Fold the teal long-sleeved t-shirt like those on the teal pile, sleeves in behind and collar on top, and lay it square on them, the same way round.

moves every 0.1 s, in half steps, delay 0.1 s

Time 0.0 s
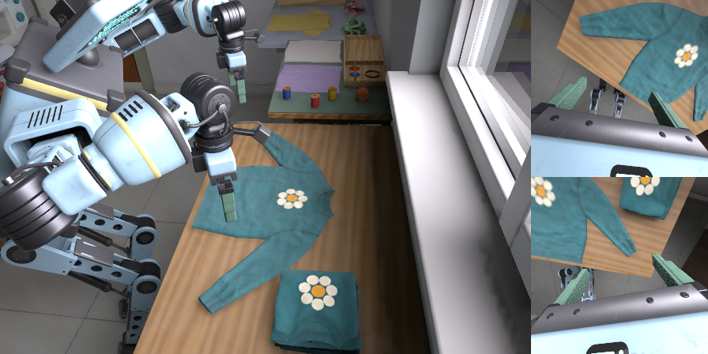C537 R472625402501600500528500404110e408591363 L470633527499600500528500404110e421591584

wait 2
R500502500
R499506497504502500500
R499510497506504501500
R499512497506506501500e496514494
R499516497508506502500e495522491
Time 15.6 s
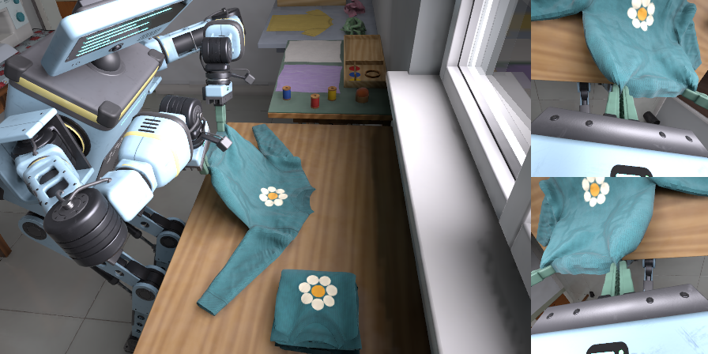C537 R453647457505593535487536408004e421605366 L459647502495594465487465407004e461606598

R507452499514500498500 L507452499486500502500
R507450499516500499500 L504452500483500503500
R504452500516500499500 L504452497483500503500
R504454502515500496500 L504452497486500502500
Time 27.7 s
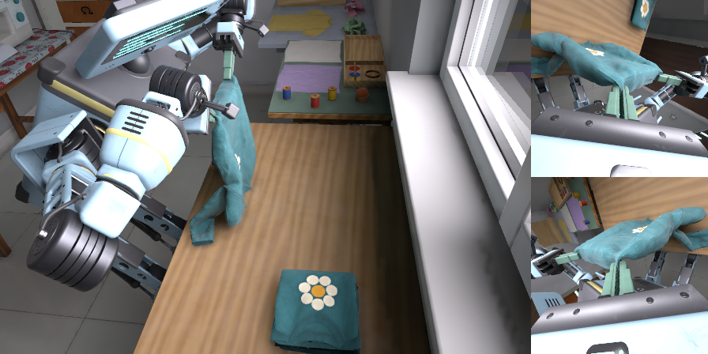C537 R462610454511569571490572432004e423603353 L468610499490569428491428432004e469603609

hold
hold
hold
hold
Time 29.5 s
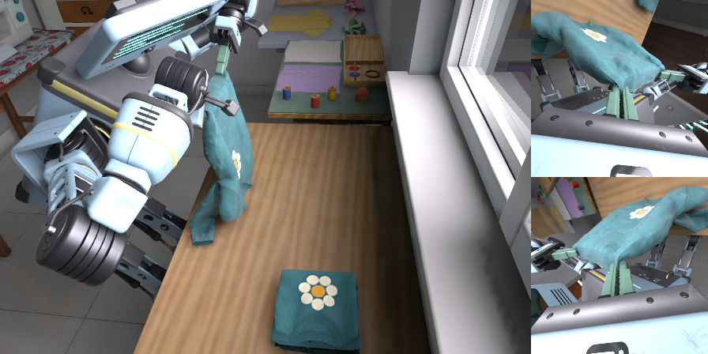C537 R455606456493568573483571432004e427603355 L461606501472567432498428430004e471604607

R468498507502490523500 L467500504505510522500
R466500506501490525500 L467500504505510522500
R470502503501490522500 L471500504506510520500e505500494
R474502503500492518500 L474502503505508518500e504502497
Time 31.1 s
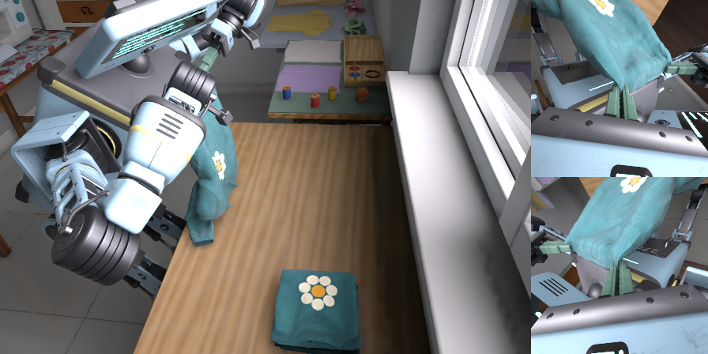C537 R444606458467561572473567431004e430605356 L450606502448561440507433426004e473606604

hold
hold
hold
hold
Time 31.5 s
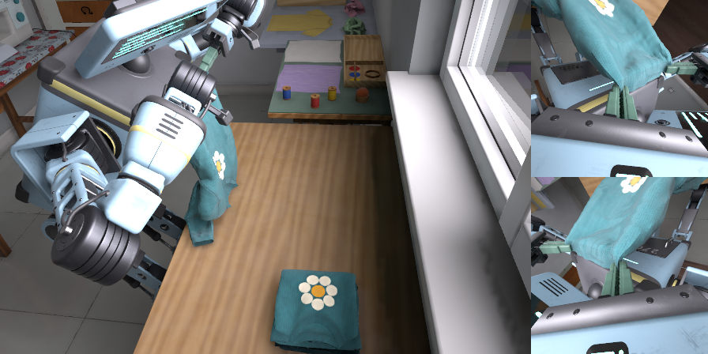C537 R444606458467561572473567431004e430605356 L450606502448561440507433426004e473606604

R578512488483502490500e534482523 L576512489512496484500
R655528476466504479500e567466549 L654528478526494468500
R685548473458504476500e577470561 L685546473532496464500
R684564472457504473500e577480567 L684564472533496463500
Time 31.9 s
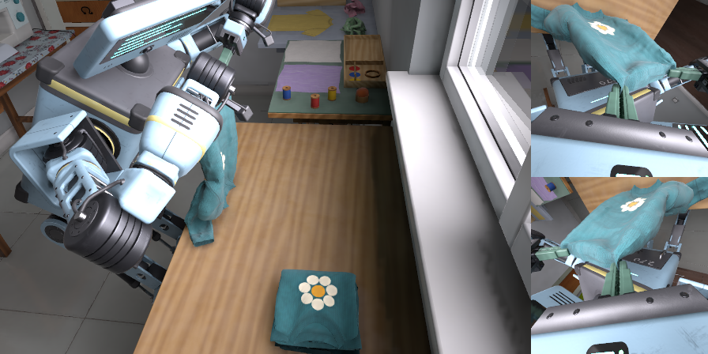C537 R465610454475575561478557421004e442600365 L472610500459575448499443418004e480602593

R665590474459504474500e565498559 L665588474530496464500
R648614477465504477500e555510552 L650610478529496467500
R636622480468504478500 L637622481525496470500
R624622481470502479500 L624622481522496473500
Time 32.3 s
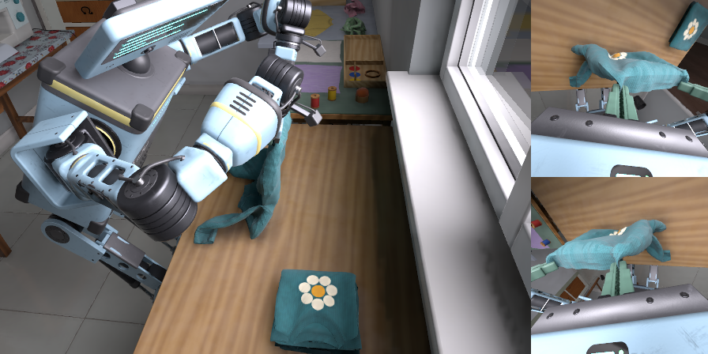C537 R501631449490592538484536408004e455602377 L507631495480592466490464407004e487604578

R610618483473502483500 L611618484520496476500
R601610483476502484500 L602610486517498477500e517528440
R594602484477502483500e533528551 L595602485517498479500e514526438
R586594487479502483500e533526553 L586592486517498479500e511528434
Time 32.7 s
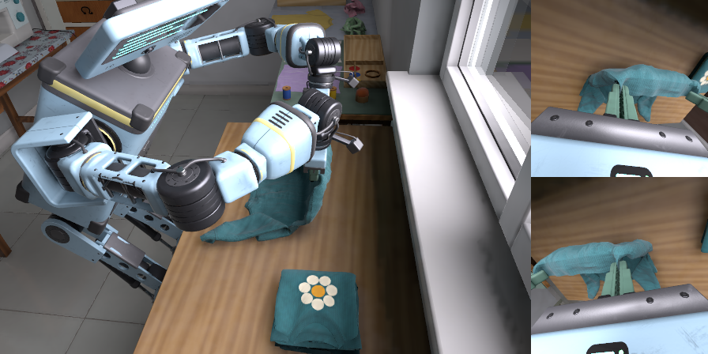C537 R525656446502598520485520403004e464609389 L531656492497598480487480403004e491611564

R578584488482502487500e527530555 L577584488514500480500e510528436
R570576489483502490500e528532558 L570576489512500484500
R562566491485500489500e524530553 L562566490510498487500
R552556493487500490500 L553556492508498488500
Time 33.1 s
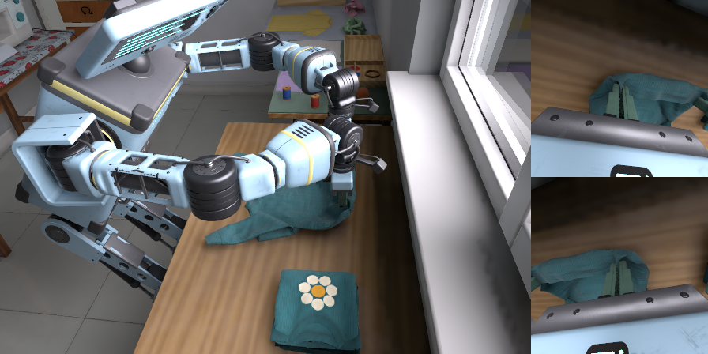C537 R541674443511599507486508401004e470616401 L547674489508599490486492401004e492617550

R543544494488500492500 L544544492508500488500
R534534494492500494500 L534534494507500490500
R527526495494500495500 L526526497505500494500
R517520497 L519518498504500495500
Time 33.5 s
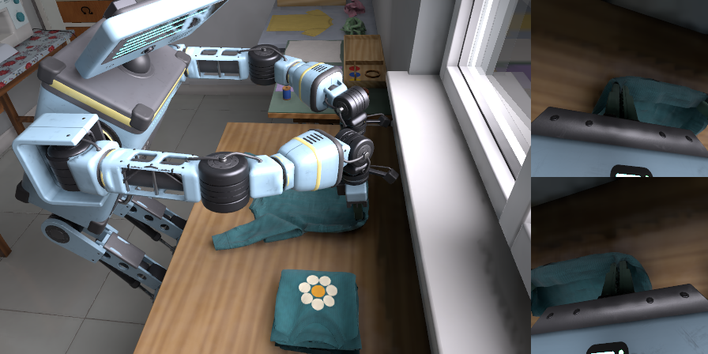C537 R550683442516599500486502401004e472621410 L556683488515599496486498401004e491621541

R511510501496500498500 L512512497
R507504499 L505506498
L502502501501500498500
hold
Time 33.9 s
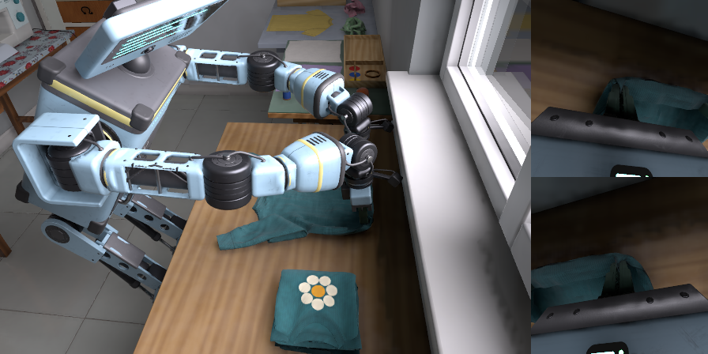C537 R552685442517599498486500401004e473622412 L559685488517598497486500401004e490622538

hold
hold
R504500497499500497500 L504500500
R508500497498500495500 L510500498500500496500
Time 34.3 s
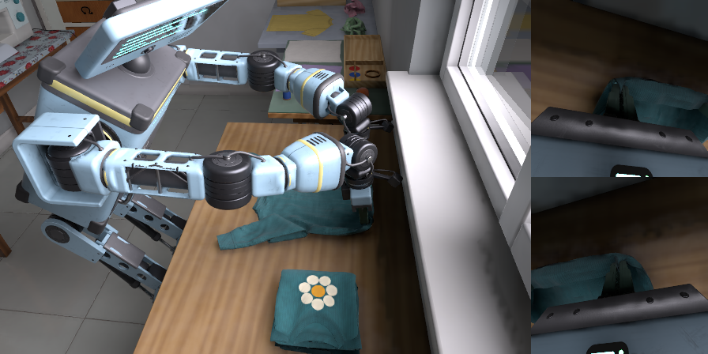C537 R552685442518598497486500401004e473622412 L559685488518598497486500401004e490622537

R514500498499500493500 L515500496500500491500
R521500499498500490500 L521498499499500488500
R524500496497500488500 L523498498499500488500
R525500494498500486500 L526498497499500488500
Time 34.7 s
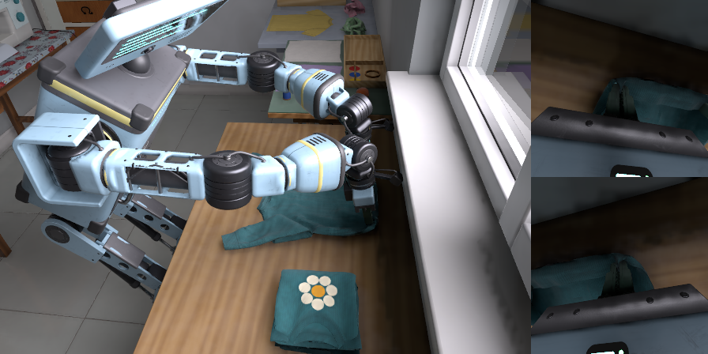C537 R557685441525597496486500401004e473622413 L563685487525597497486500401004e490623537

R525500494500500487500 L525500494499500488500
R522498495499500488500 L522500495497500488500
R516498499497500492500 L516500499498500490500
R512500499498500495500 L511498501501500494500
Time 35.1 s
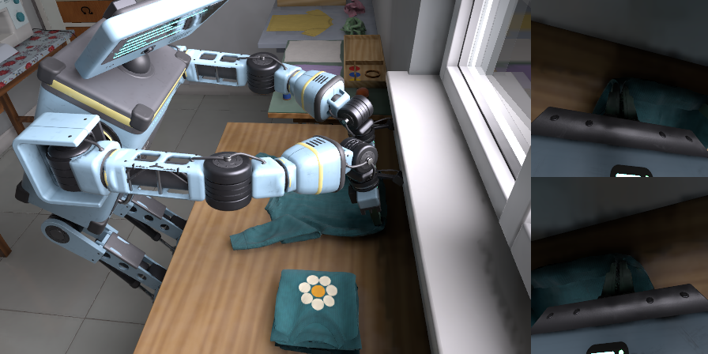C537 R561685440533594495486500401004e473623413 L568685487533594495486500401004e490623536

hold
L503500499
hold
hold
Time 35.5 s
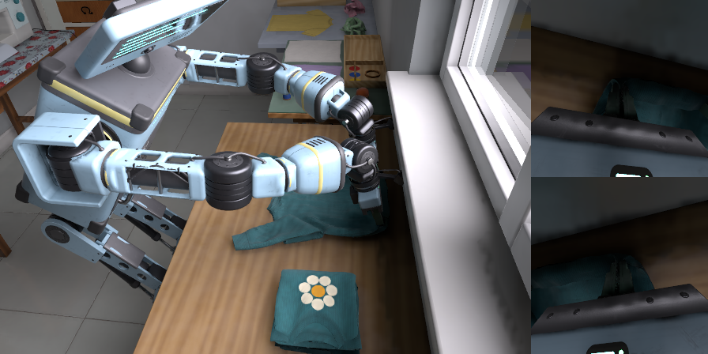C537 R562685440534594495486500401004e473623413 L569685486534594496486500401004e490623535

hold
R500500500500500500536 L500500500500500500537
R501498498 L499500502
hold
R499498497498500499500 L501498503
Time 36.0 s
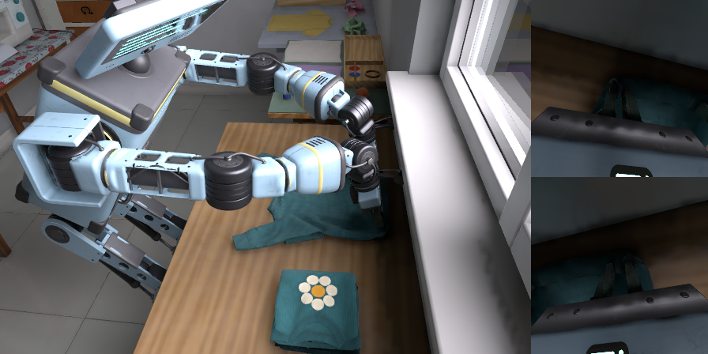C537 R562685440534594495486500401034e473623413 L568685487534594496486500401025e490623536

R499498497 L500496504497500501500
R499496497 L500496504
R499488497501500498500 L500488504499500497500
R498478495500500496500 L500478504
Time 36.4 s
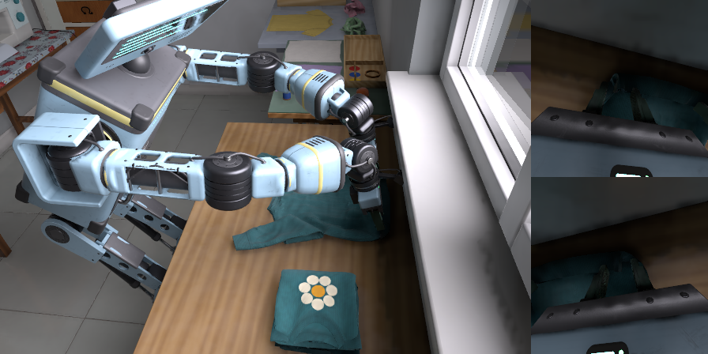C537 R562684439534594495486500401040e473622411 L569684487534594495486499401041e490622538

R497468492500500496500e495476478 L500470509500500496500
R496464489499500497500e494472480 L497466512
R490464489499500502500e495474482 L492462516500502500500
R480464486501500507500 L486464520501500507500
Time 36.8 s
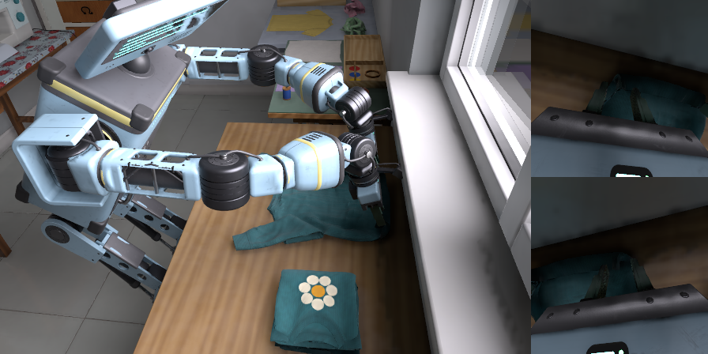C537 R561677437537593494486500401040e472616407 L568677490536593495486500401041e491618544

R471464482503500508500 L478464527502500510500
R462464478502500510500 L470464530502500510500
R454462476500500509500 L463462536500500509500
R451462477500500509500 L461462537500500509500
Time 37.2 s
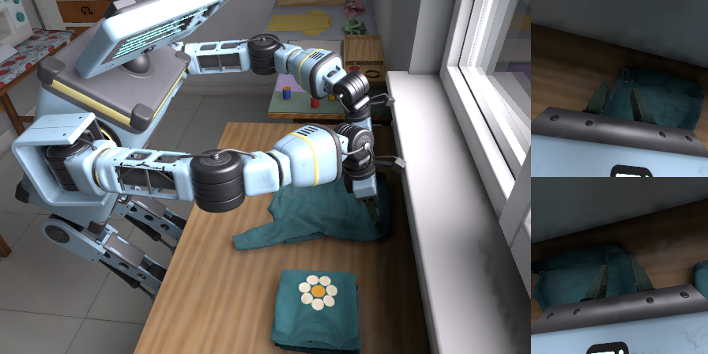C537 R554669433531595495486500401040e468611398 L563669496530595495486500401041e491612554

R467478485 L475476526
hold
R500502500
L501502498
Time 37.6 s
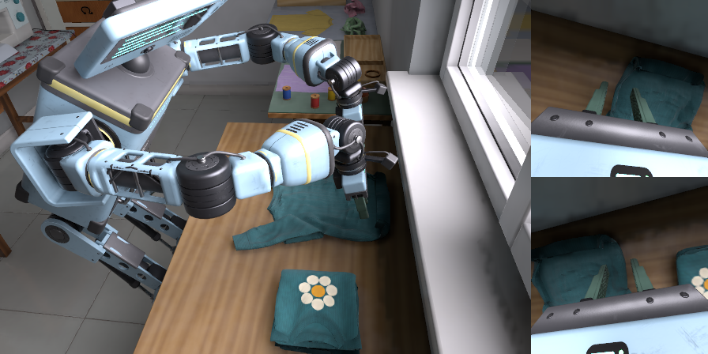C537 R548665430528596496486500401040e466609394 L558665500527596495486499401041e491610559

R499500502500500500540 L498500499
R495500506501500503540 L497500501
R487500514500500504540 L498500504501500503500
R476502526501500507529 L495500506502500505500
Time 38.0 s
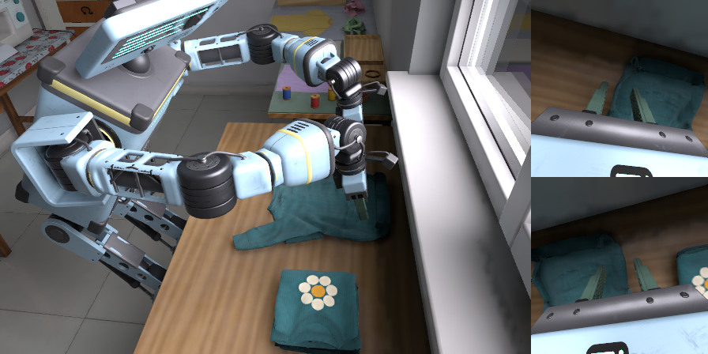C537 R547665431527596496486500401063e467609394 L558665500527596496486499401041e491610559

R464504538502498510500e502492505 L489498508502500505500
R452510550502498514500e501494507 L485498513501500507500
R441512559502500519500e505498513 L483500516501500507500
R437516563504500520500e509502518 L482500516502500510500
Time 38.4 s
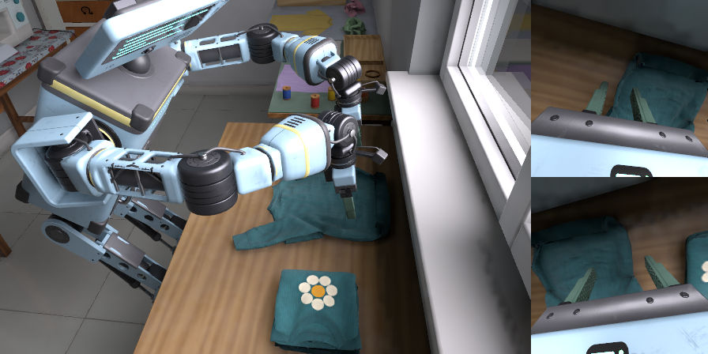C537 R538666441518598497486500401085e467608396 L555665502522597497486500401041e491610561

R439520564504500520500 L480500515502500510500
R440526562503500521500 L480502515502500510500
R440526562502500519500 L482500516502500510500
R437532568501500512500 L480502515502500510500
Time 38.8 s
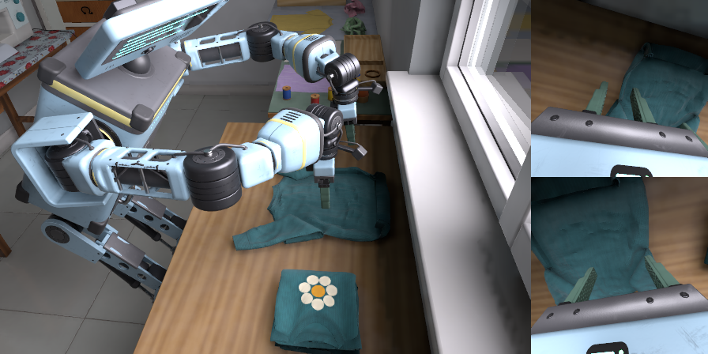C537 R525671455503600500486500401085e469611401 L551665505515599498486500401041e491610563

R439538568e507512519 L480504515502500510500
R442544566e508512521 L478506514502500510500
R453548553e508518521 L478506514502500510500
R471542533 L481506511502500510500
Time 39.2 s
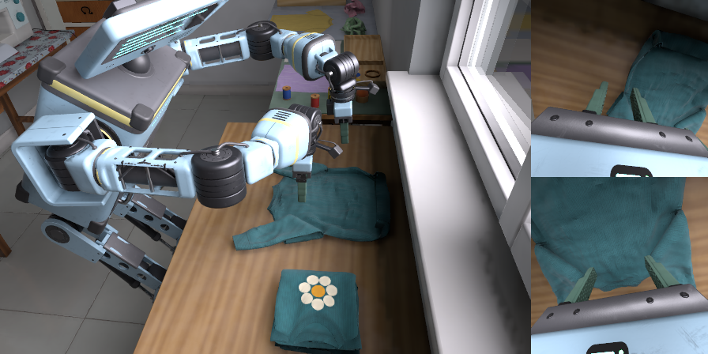C537 R512680469500600500486500401085e471614406 L546666509508600499486500401041e490610566

R488534512502500501500 L484506506502500510500
R495526502 L486508502500500509500
R498516499 L489506499501500507500
R500510500 L493504501
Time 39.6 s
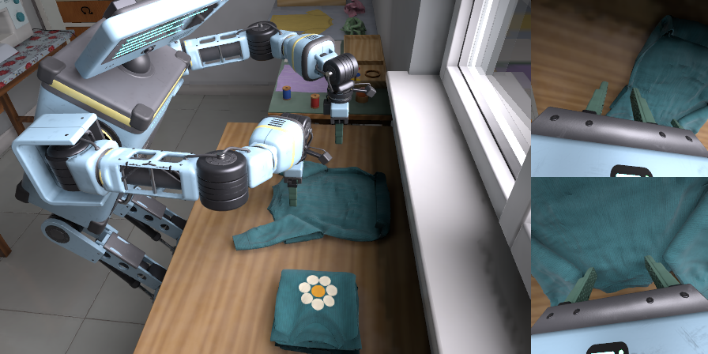C537 R509687472500600500486500401085e471618406 L543667510501600500486500401041e490611566

R500506500 L496502500
hold
hold
R500500500
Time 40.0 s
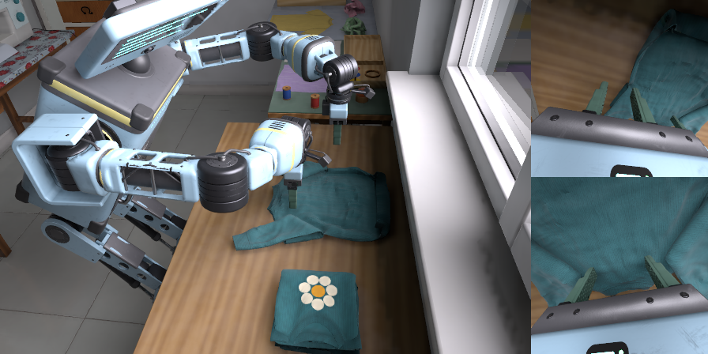C537 R509688472500600500486500401085e471618406 L542667510500600500486500401041e490611566

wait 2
R500502500
R500504500
R500504500
R500504500
R500504500
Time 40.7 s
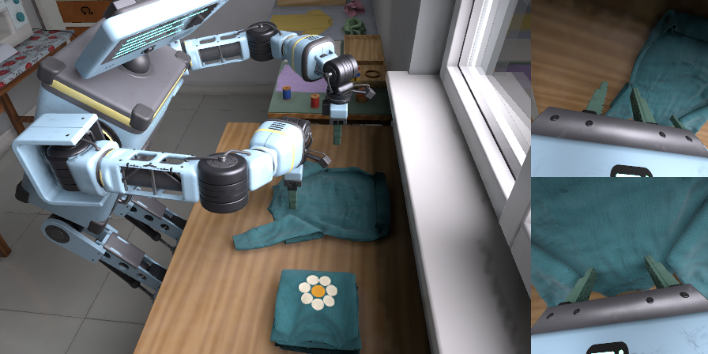C537 R509689472500600500486500401085e471619406 L542667510500600500486500401041e490611566

R500506500
hold
R500504500
R500504500
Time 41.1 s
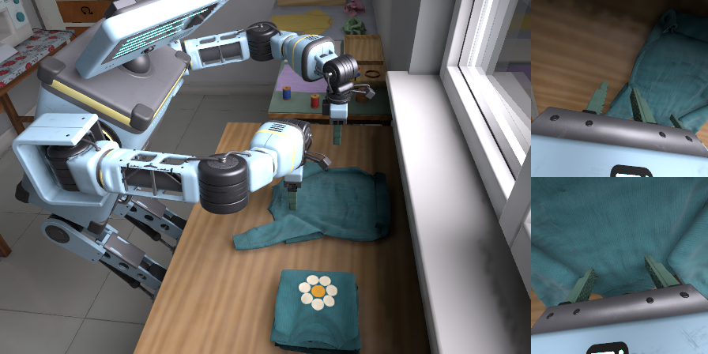C537 R509690472500600500486500401085e471619406 L542667510500600500486500401041e490611566

R497506501
R490506502
R483504503
R477504502
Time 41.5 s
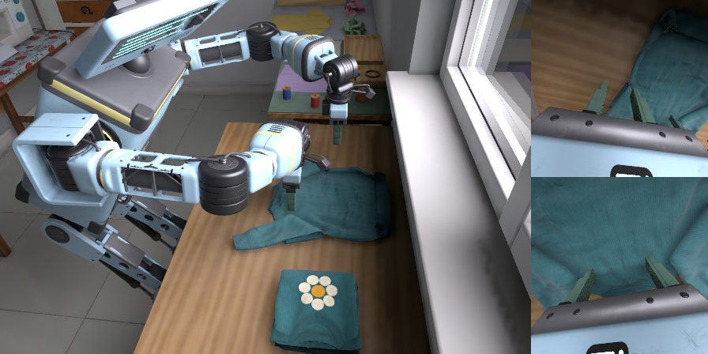C537 R507691472500600500486500401085e471620406 L542667510500600500486500401041e490611566

R474506503
R470506503
R465506503
R463506504
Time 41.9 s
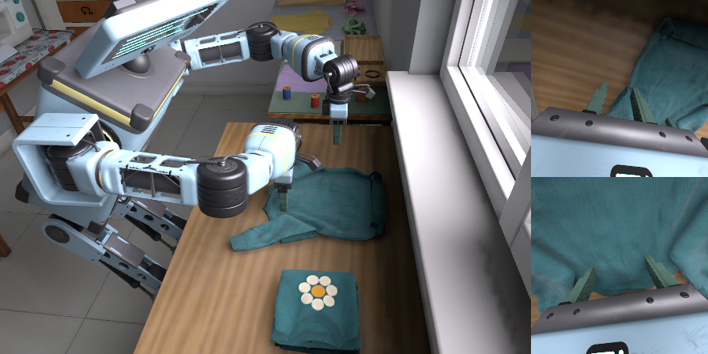C537 R500691473500600500486500401085e471620404 L542667510500600500486500401041e490611566

R462504506
R460504505
R458504505
R456504504
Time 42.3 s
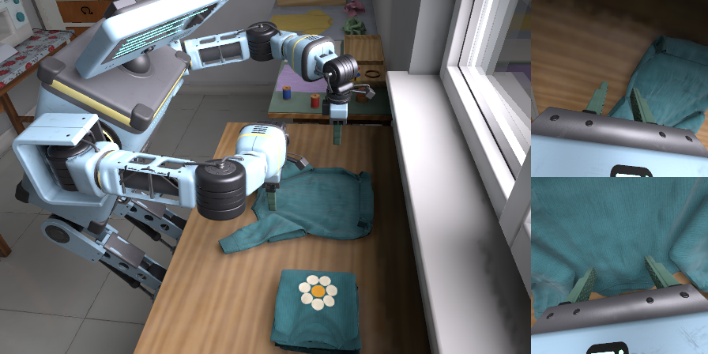C537 R492691474500600500486500401085e470620402 L542667510500600500486500401041e490611566

R458504505
R457504506
R457506506
R460504505
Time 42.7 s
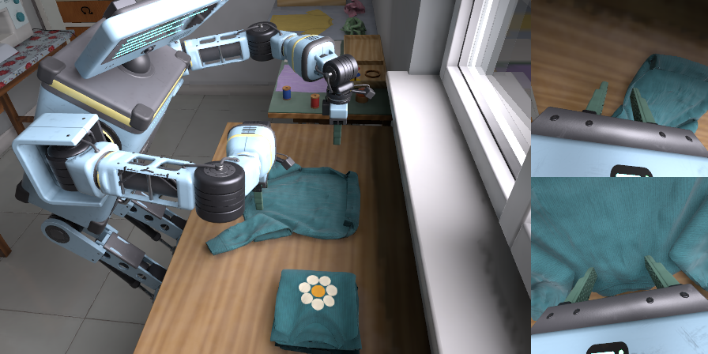C537 R483691476500600500486500401085e470620401 L542667510500600500486500401041e490611566

R460504505
R463504504
R463504504
R465504503
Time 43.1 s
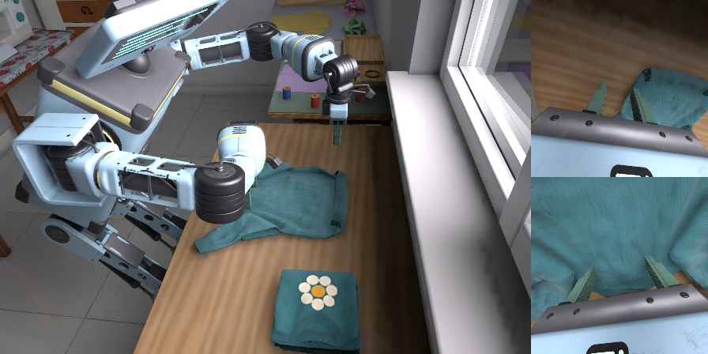C537 R475691477500600501486501401085e470621401 L542667510500600500486500401041e490611566

R470504503
R474504503
R479504503
R486504502
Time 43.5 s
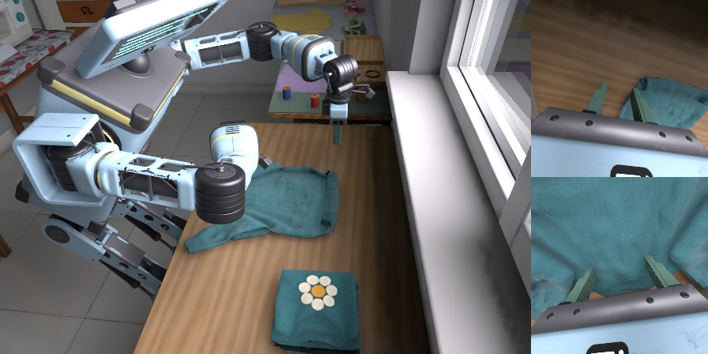C537 R470691477500600501486501401085e470621402 L542667510500600500486500401041e490611566

hold
hold
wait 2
L496500494500500500540
L491502482500500500540
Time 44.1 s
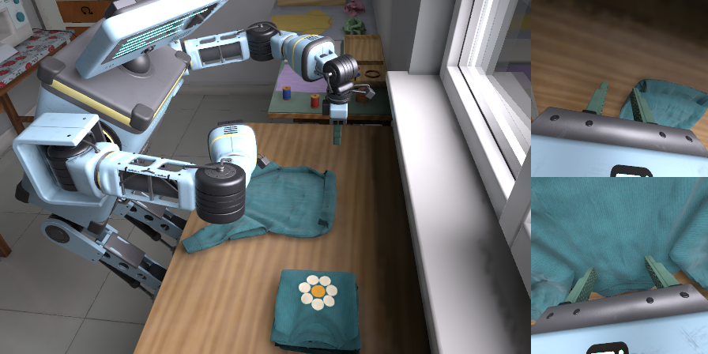C537 R469691478500600500486500401085e470621402 L542667509500600500486500401044e490611566

L482504467500500500540
L476506453499500502540
L470512442499502502537
L464516430
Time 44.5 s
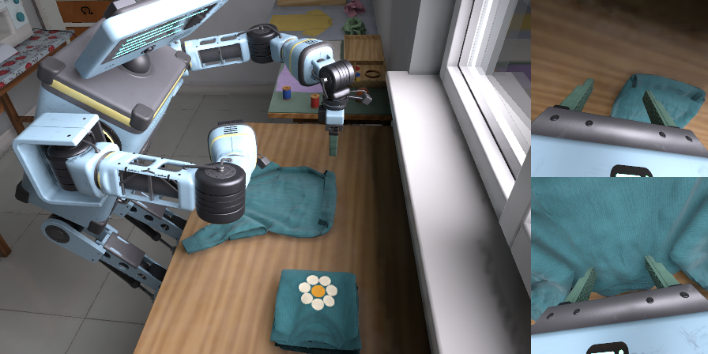C537 R469691478500600500486500401085e470621402 L537669500499600500485500401102e491612561

L463520427
L464522430
L465526433
L466530435e498508453
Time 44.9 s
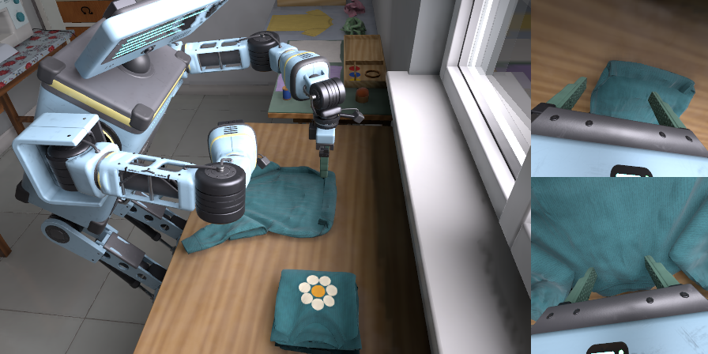C537 R469691478500600500486500401085e470621402 L529674484499600500485500401110e491614550

L465538435
L467542438
L474544452
L485542471
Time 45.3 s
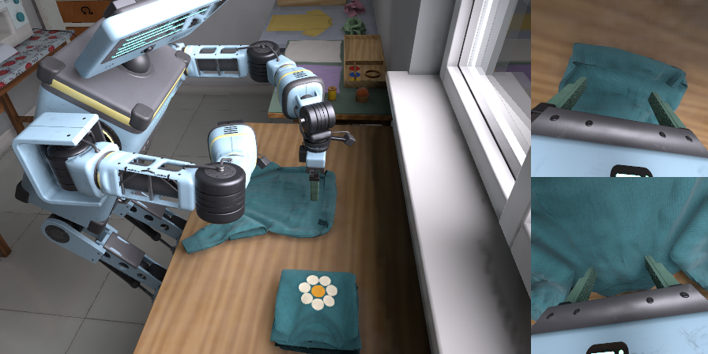C537 R469691478500600501486501401085e470621402 L522683471499600501485500401110e491618540

L494534488
L499526497
L500516500
L500510500
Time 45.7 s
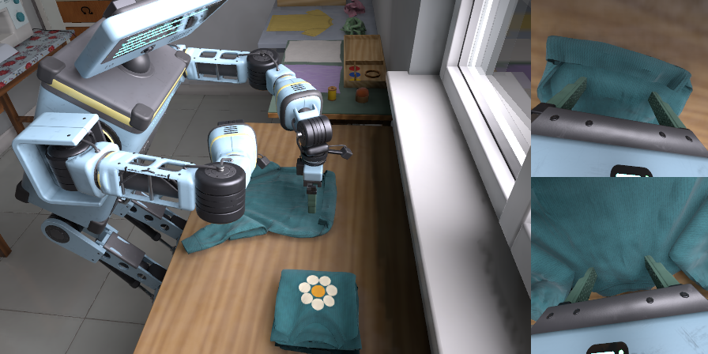C537 R469691478500600500486500401085e470621402 L521689469499600500485500401110e490622538

hold
hold
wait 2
L502502501498498499500
L502504501
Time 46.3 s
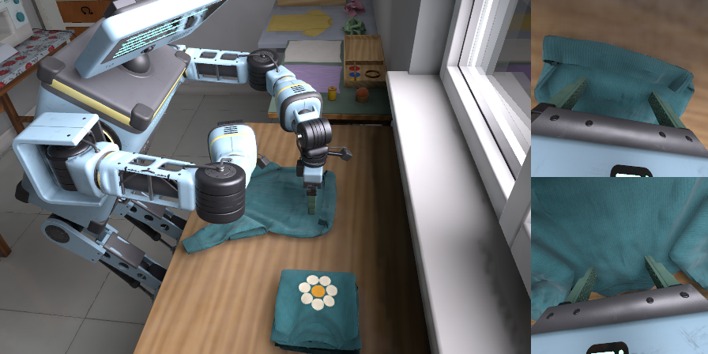C537 R469691478500600501486501401085e470621402 L521689469500600500486500401110e490622539

hold
L500502500
L500504500
hold
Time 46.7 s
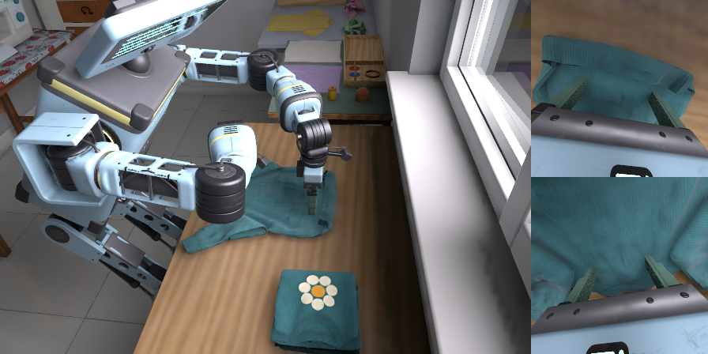C537 R469691478500600501486501401085e470621402 L522690470500600499486499401110e490622539

L500502500
L504502500
L512504499
L520504496
